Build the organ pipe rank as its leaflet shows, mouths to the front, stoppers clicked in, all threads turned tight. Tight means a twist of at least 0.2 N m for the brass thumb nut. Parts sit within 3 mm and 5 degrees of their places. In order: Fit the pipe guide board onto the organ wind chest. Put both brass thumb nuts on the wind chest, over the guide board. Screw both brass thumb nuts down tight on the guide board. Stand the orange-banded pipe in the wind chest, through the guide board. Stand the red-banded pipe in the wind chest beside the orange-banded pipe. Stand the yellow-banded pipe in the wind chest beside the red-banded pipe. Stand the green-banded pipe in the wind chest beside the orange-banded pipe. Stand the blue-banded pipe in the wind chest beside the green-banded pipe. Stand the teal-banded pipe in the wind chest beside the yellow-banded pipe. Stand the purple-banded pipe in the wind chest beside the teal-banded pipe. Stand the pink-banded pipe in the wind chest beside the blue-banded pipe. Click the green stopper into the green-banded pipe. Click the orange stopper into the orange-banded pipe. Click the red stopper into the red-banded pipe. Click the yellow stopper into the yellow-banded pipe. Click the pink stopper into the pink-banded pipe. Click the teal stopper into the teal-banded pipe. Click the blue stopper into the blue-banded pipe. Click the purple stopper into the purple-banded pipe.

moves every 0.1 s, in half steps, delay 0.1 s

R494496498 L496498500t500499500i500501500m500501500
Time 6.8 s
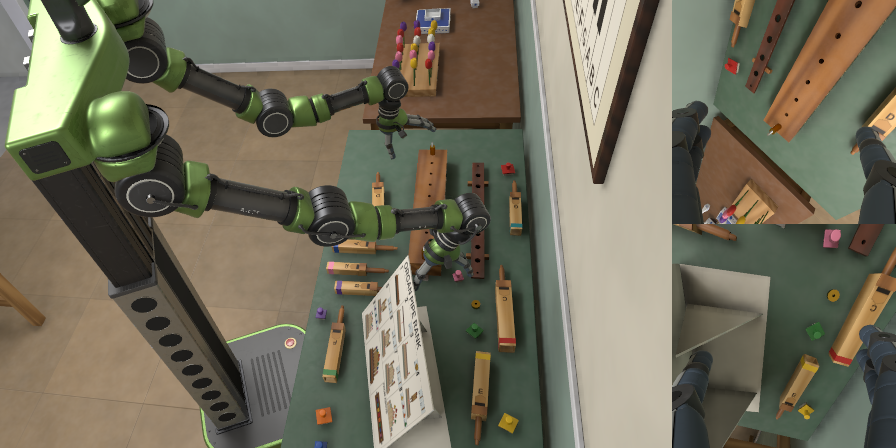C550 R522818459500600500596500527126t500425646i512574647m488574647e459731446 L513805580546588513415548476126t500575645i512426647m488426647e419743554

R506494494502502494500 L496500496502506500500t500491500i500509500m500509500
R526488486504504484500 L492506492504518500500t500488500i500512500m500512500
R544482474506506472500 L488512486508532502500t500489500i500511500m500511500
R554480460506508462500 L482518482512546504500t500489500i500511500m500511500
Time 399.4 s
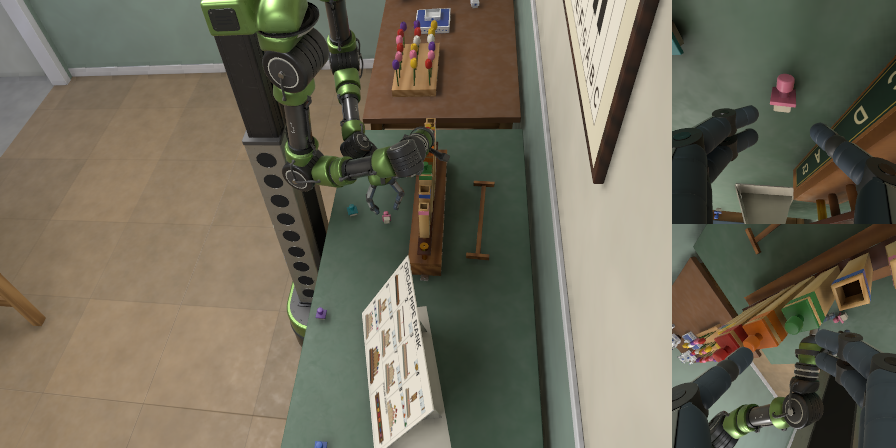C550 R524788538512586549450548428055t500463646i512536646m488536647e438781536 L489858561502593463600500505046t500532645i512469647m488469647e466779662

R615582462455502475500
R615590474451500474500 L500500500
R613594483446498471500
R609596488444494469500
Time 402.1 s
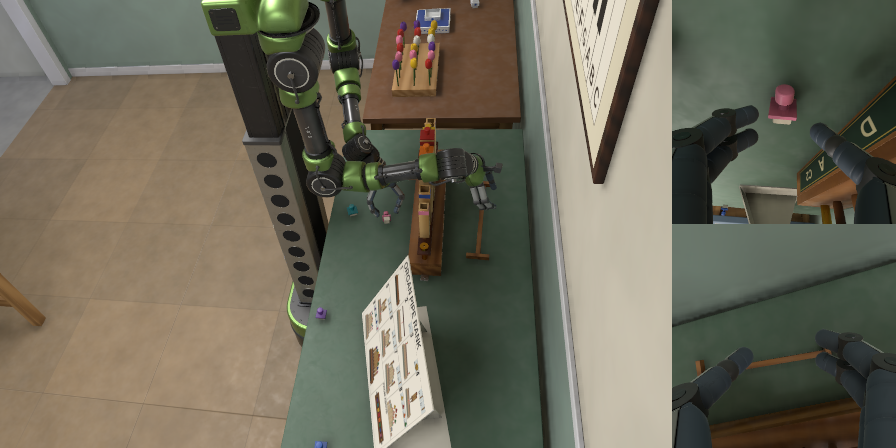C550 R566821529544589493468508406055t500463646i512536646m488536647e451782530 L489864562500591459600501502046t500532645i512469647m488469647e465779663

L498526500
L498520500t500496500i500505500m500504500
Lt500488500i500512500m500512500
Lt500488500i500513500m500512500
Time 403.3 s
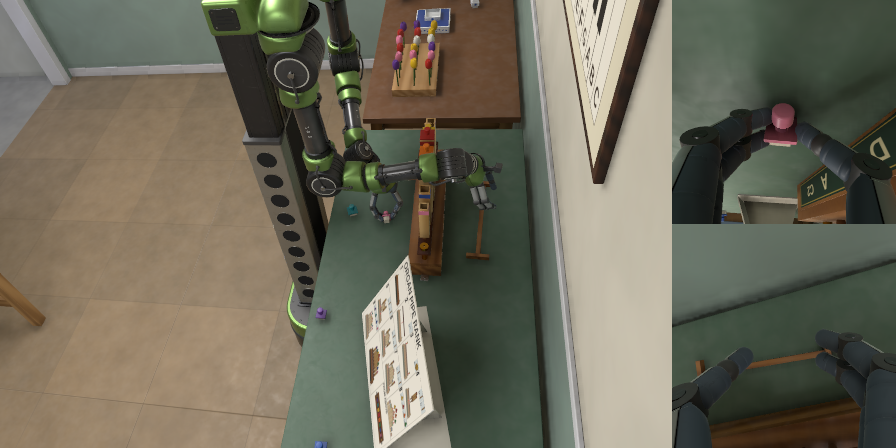C550 R566821529544589493468508406055t500463646i512536646m488536647e451782530 L489869561500591459600501502019t500518645i512483646m488482647e465779661

L498476500
L498468502504502499500
L502462510519510493500
L507464517538518485500
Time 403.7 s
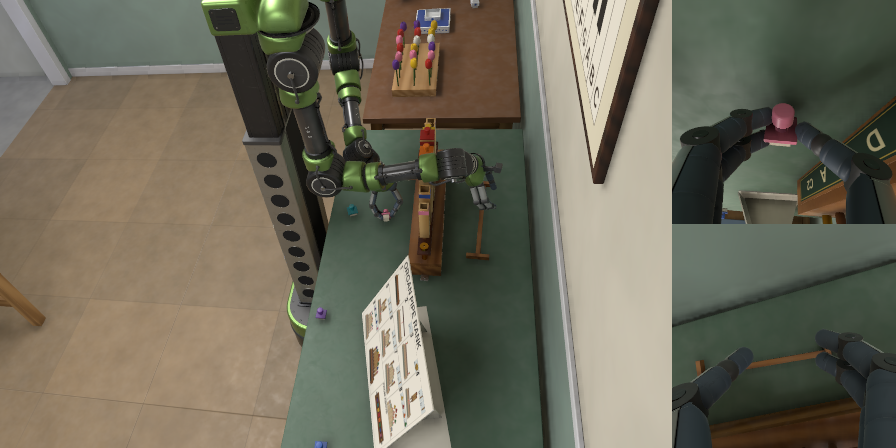C550 R566821529544589493468508406055t500463646i512536646m488536647e451782530 L489866561500591459600500502019t500518645i512483646m488482647e465779662

L510466523551524477500
L511470527559526476500
L511474531561526476500
L512478533561526476500
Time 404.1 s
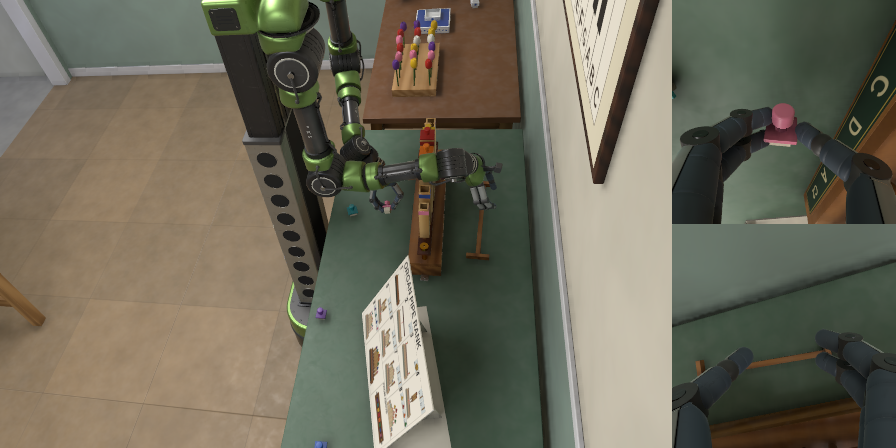C550 R566821529544589493468508406055t500463646i512536646m488536647e451782530 L490860565507598482599491489019t500518645i512483646m488482647e466780659

L512484534560526474500
L512488536558526474500
L512492536559528476500
L512498536559528476500
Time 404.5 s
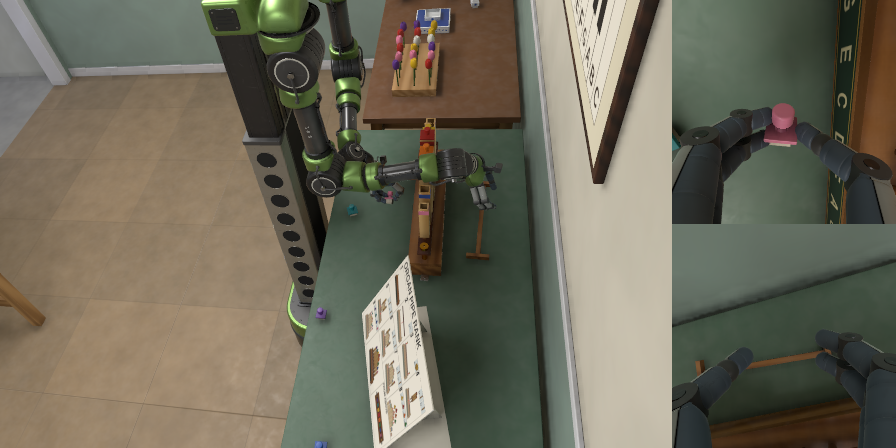C550 R566821529544589493468508406055t500463646i512536646m488536647e451782530 L493857572521597515594484469019t500518645i512483646m488482647e467781651

L512502536561526476500
L512506534561526476500
L512510534561526476500
L510514535559526476500
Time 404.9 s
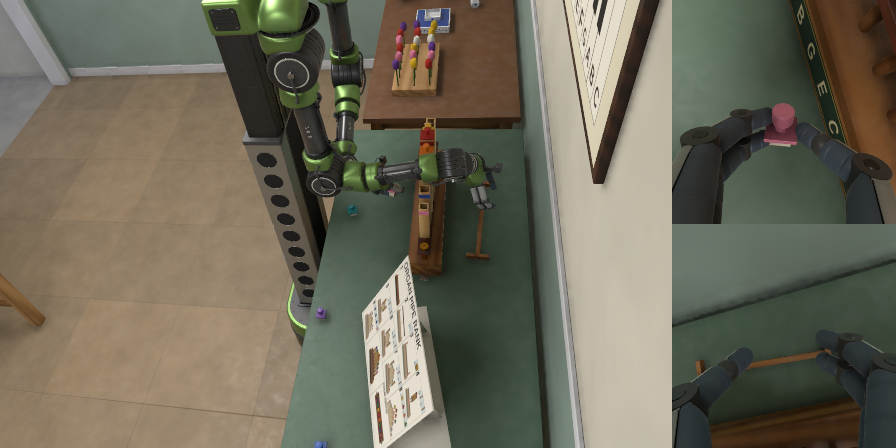C550 R566821529544589493468508406055t500463646i512536646m488536647e451782530 L496857579539582542585486450019t500518645i512483646m488482647e467782644

L509518531555526477500
L507518527549524480500
L506518521540518483500
L503514518530514487500
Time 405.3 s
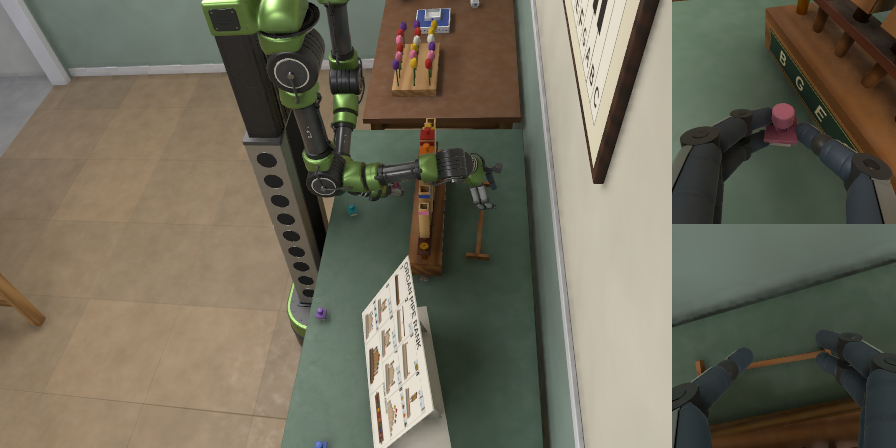C550 R566821529544589493468508406055t500463646i512536646m488536647e451782530 L498859584556559558575494434019t500518645i512483646m488482647e466782636

L502510512519508493500
hold
hold
hold
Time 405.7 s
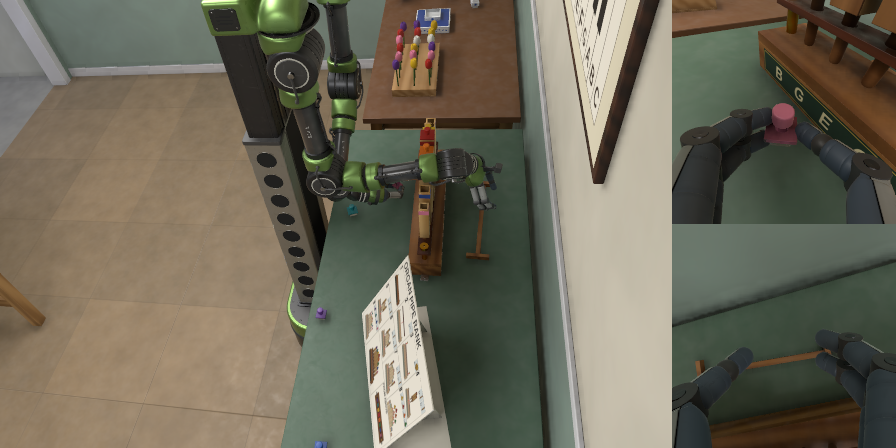C550 R566821529544589493468508406055t500463646i512536646m488536647e451782530 L499861587563547562570500429019t500518645i512483646m488482647e465782631

L498510500
L498520500
L498528500
L498528502
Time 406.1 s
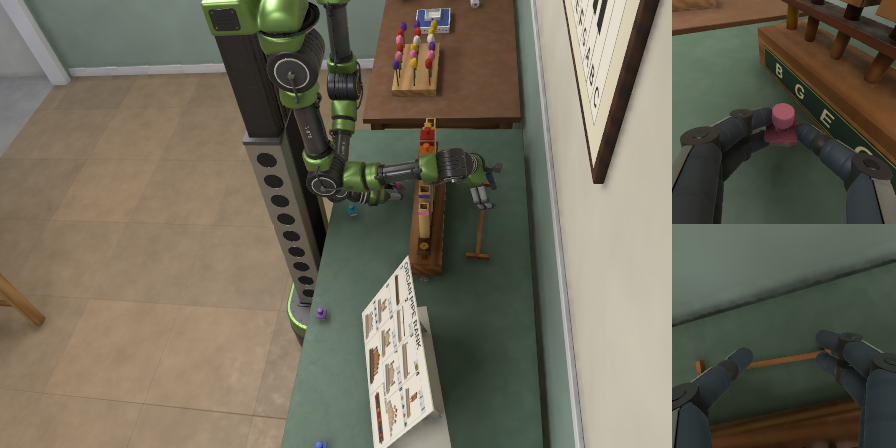C550 R566821529544589493468508406055t500463646i512536646m488536647e451782530 L499863587563547562570500429019t500518645i512483646m488482647e465781629

L498524500
L498520500
L498516500t500493498i500508497
L498512500t500495499i500506498m500506498
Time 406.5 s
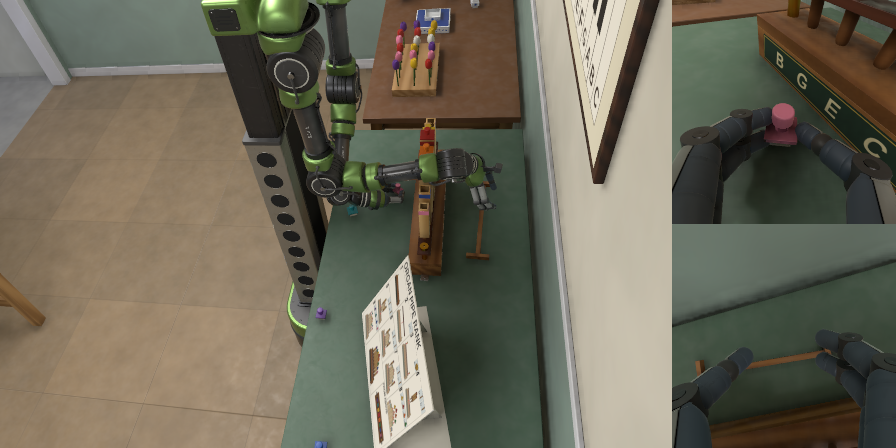C550 R566821529544589493468508406055t500463646i512536646m488536647e451782530 L499867587563546562570500429019t500518645i512483646m488482647e464781625

Lt500498499i500502499m500502499
L498504502t500501500i500499500m500499500
Lt500502499i500497500m500497500
Lt500503500i500496500m500496500
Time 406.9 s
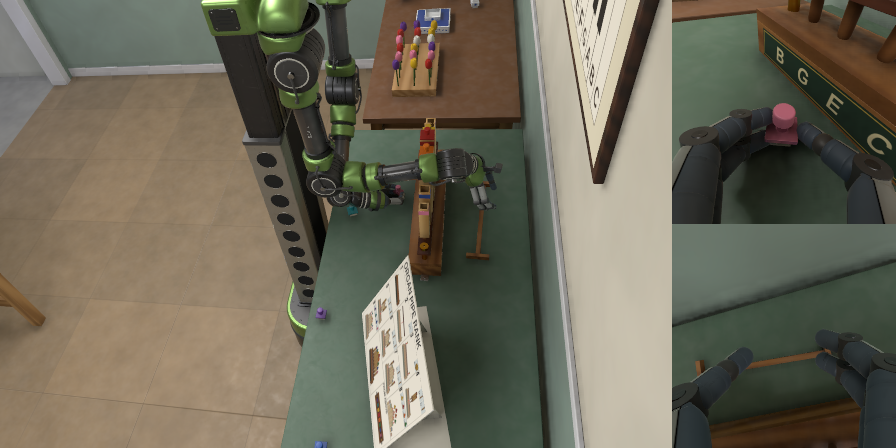C550 R566821529544589493468508406055t500463646i512536646m488536647e451782530 L499869587563547562570500429022t500520645i512482646m488481647e464781623

Lt500504500i500495500m500495500
Lt500511500i500488500m500489500
Lt500509500m500491500
hold
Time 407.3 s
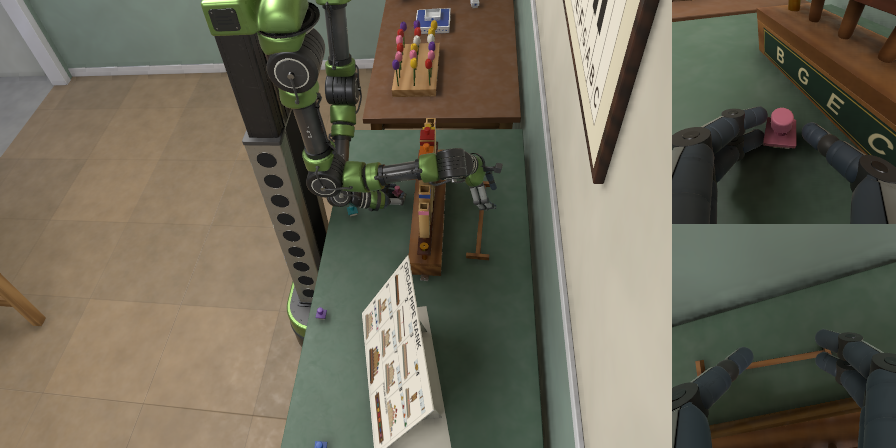C550 R566821529544589493468508406055t500463646i512536646m488536647e451782530 L499869587563547562570500429040t500529645i512473646m488472647e464781623

Lt500503501
L498498500
L495490497
L491480493
L486468488
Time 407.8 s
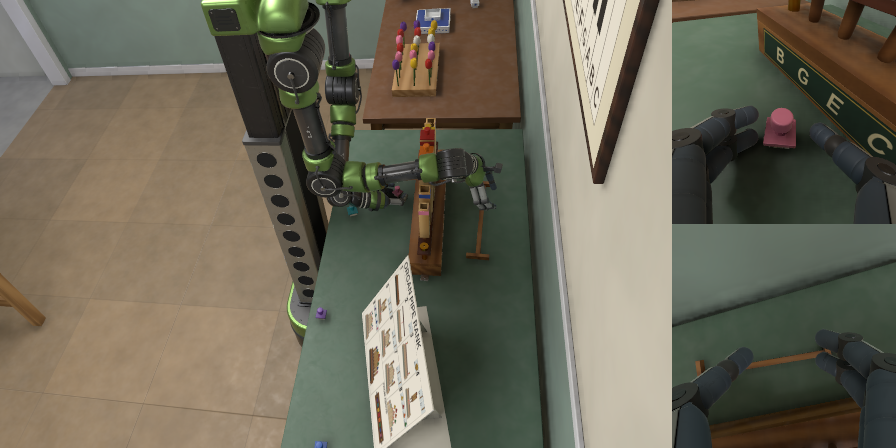C550 R566821529544589493468508406055t500463646i512536646m488536647e451782530 L499868586563547562570500429046t500532646i512469646m488469647e464781623

L481458483
L476450480
L476450480
L484464489
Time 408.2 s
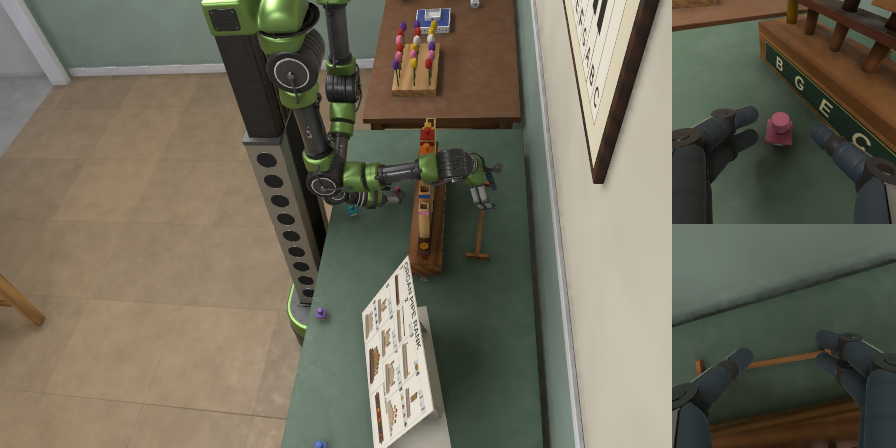C550 R566821529544589493468508406055t500463646i512536646m488536647e451782530 L496862584563547562570500429046t500532646i512469646m488469647e464781626

L491482495502500498500
hold
hold
hold
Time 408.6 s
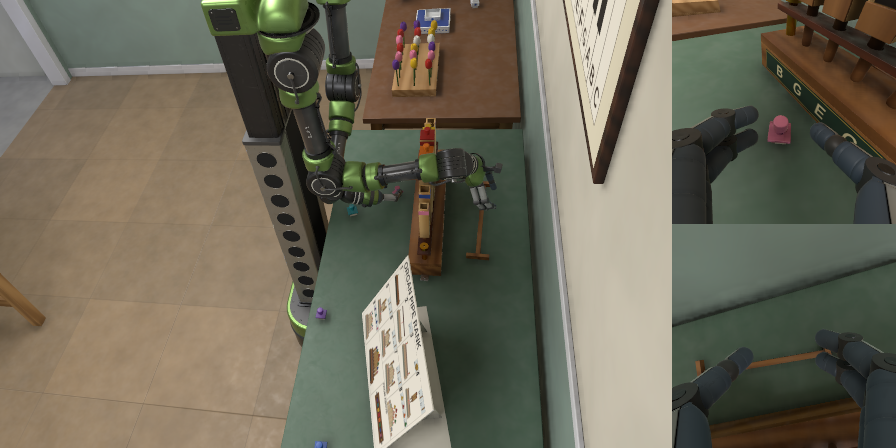C550 R566821529544589493468508406055t500463646i512536646m488536647e451782530 L494858582563546562570500429046t500532646i512469646m488469647e464781627

R490484510499490492500t500504500i500496500m500496500 L503488520496492499500
R481468519496480487500t500512500i500488500m500488500 L511476541489482498500
R471450531494468477500t500512500m500488500 L522462569483470497500
R464436541491460471500t500511500i500489500m500489500 L529452588477460494500
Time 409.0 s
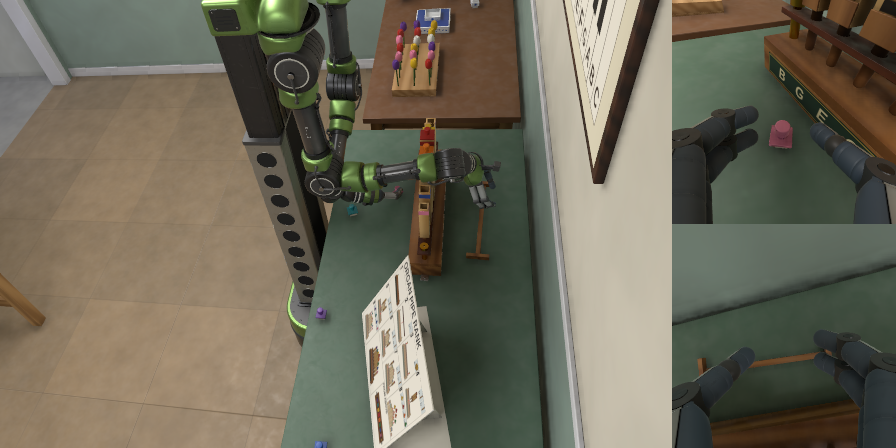C550 R565819530547588494473509404048t500467646i512532646m488532647e449782530 L495856584561547564573498431046t500532646i512469646m488469647e465782630

R460424549490452465500t500509498i500494499m500493499 L538444607472454493500
R454414552487446462500t500503500i500498500m500497500 L544438618470448491500
R452408555487442460500t500508498i500494499m500493498 L546434626468446489500
R450406553489442457500t500515494i500488496m500487496 L544430628467444487500
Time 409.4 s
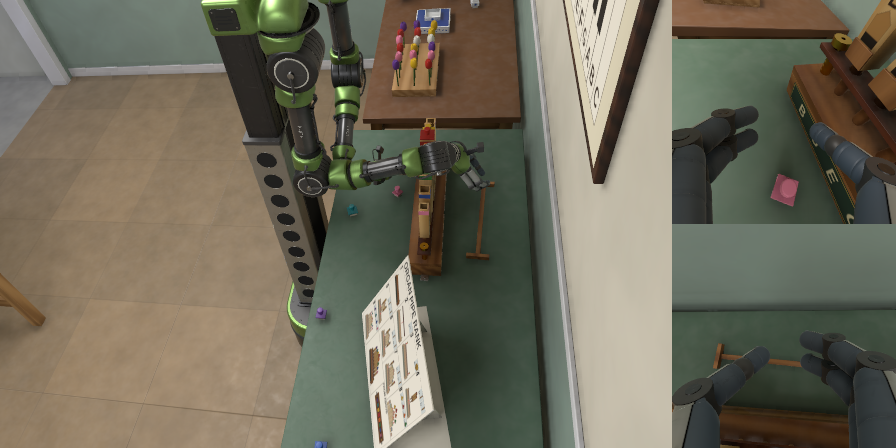C550 R558805539565576506504504400026t500479645i512522646m488521647e438781532 L502846603543557570589486457046t500532646i512469646m488469647e468781653

R450404553489442457500t500498500i500500501m500501500 L542428627469444485500
R448406553488442455500t500493502m500504501 L541426625469444483500
R449410555488442455500m500507502 L542428617472446480500
R447418556490444455500 L544430606474448480500
